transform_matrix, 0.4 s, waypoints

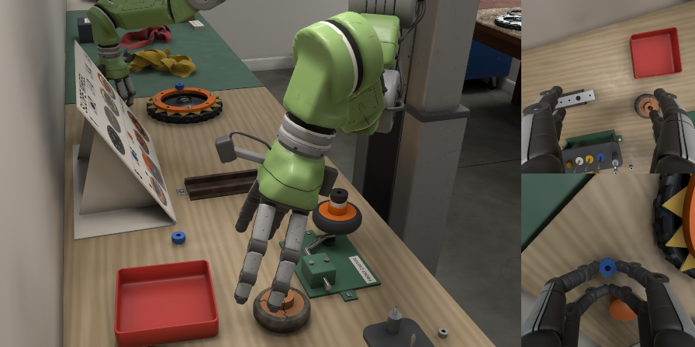R 513 -488 839, 0 0 -100, -79 61 0, 19, tips 19 -17 146, 18 17 146, -18 6 142, -18 -5 141. L 399 527 1030, 32 -1 -95, -26 -96 -8, 126, tips 18 74 147, 18 -74 147, -18 -74 147, -18 74 147. Base. Camera 556 1039 1438, -26 -84 -48, -96 29 1
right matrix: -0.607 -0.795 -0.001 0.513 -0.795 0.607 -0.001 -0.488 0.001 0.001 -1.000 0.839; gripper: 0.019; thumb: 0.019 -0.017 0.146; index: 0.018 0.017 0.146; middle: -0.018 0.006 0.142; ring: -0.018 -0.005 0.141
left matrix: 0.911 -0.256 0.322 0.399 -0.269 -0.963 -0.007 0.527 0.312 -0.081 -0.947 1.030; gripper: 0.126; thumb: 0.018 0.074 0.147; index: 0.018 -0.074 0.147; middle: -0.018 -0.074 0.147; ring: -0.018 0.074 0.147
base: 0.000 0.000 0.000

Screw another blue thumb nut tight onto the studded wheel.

right matrix: -0.601 -0.799 -0.001 0.513 -0.799 0.601 0.002 -0.488 -0.002 0.002 -1.000 0.865; gripper: 0.004; thumb: 0.019 -0.001 0.139; index: 0.018 -0.009 0.134; middle: -0.018 -0.006 0.136; ring: -0.018 0.007 0.136
left matrix: 0.911 -0.256 0.322 0.399 -0.268 -0.963 -0.008 0.527 0.312 -0.080 -0.947 1.030
